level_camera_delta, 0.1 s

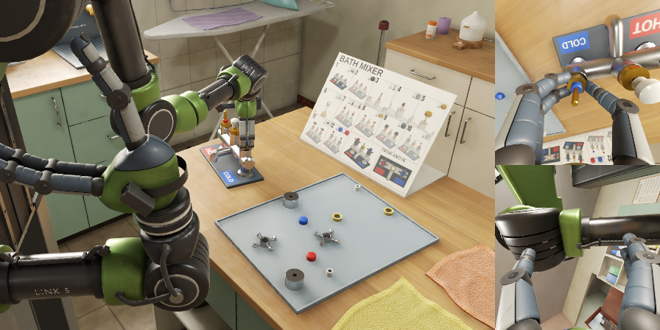R -192 202 423, -72 -69 -5, -69 72 -6, 126, tips 0 -75 146, 12 74 147, -12 74 147. L -6 695 1233, 0 100 -5, -10 5 99, 17, tips 0 18 145, 12 -18 146, -12 -15 146. Base. Camera 1666, 0 53 85, 100 0 0

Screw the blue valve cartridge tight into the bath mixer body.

R500500499500500500500i500500500m500500500 L500499499502556498486t500482492i500516494m500512495 B500500500
